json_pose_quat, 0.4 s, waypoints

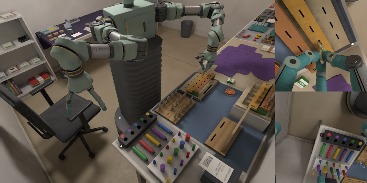R 429 -454 308, 0 0 -100, 0 100 0, 142, tips 0 -82 147, 71 41 147, -71 41 147. L 406 330 109, -6 -1 -100, -97 -22 6, 0, tips 0 10 146, 6 -3 145, -6 -4 145. Base. Camera 948 -486 781, -65 34 -68, 53 84 -9
{"right": {"position": [0.429, -0.454, 0.308], "rotation": [0.001, 0.000, -1.000, 0.000], "gripper": 0.142, "thumb": [0.000, -0.082, 0.147], "index": [0.071, 0.041, 0.147], "middle": [-0.071, 0.041, 0.147]}, "left": {"position": [0.406, 0.330, 0.109], "rotation": [0.023, 0.781, -0.624, -0.018], "gripper": 0.000, "thumb": [0.000, 0.010, 0.146], "index": [0.006, -0.003, 0.145], "middle": [-0.006, -0.004, 0.145]}, "base": [0.000, 0.000, 0.000]}

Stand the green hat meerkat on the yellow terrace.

{"right": {"position": [0.429, -0.455, 0.308], "rotation": [0.000, 0.000, -1.000, 0.000]}, "left": {"position": [0.405, 0.331, 0.102], "rotation": [0.019, 0.781, -0.624, -0.015], "thumb": [0.000, -0.005, 0.137], "index": [-0.006, 0.008, 0.135], "middle": [0.005, 0.009, 0.136]}, "base": [0.000, -0.001, 0.000]}
